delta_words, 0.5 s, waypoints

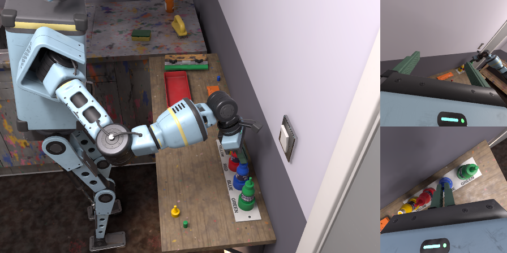R 167 860 794, 37 93 -9, -23 0 -97, 6. L -74 585 1530, 83 11 -55, -53 -13 -84, 110. Base. Camera 1898, 0 68 74, 100 0 0

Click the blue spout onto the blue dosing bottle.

R down 4 open 15 L right 1 down 1 near 1 tipright 1 B500500500
